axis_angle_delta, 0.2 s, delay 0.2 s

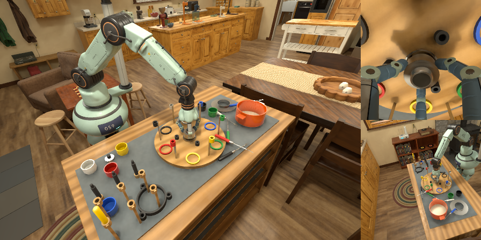R 492 253 67, 1 0 -100, 92 39 1, 52, tips 0 -33 147, 30 18 147, -29 17 146. Base. Camera 973 -177 639, -62 49 -61, 65 75 -6

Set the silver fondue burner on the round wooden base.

position: 0.0 0.0 -1.3; rotation: -0.23 -0.97 0.03 0.2; gripper: 3.8; thumb: 0.0 1.5 -0.5; index: -2.1 -1.2 -0.9; middle: 2.1 -1.2 -0.8
base: 0.0 0.0 0.0
